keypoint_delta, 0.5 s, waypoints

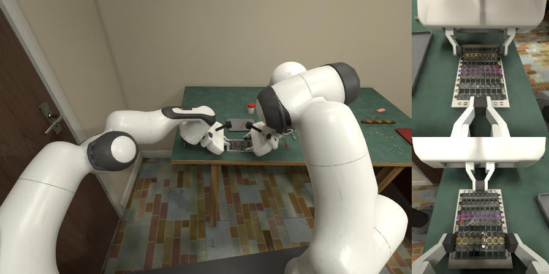R 206 696 748, -79 61 5, 6 0 100, 70. L 108 696 754, 82 57 -5, -6 0 -100, 0. Camera 1523, 0 66 75, 100 0 0

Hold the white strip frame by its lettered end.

R501502500499500491500500510 L500504499500500500500500500
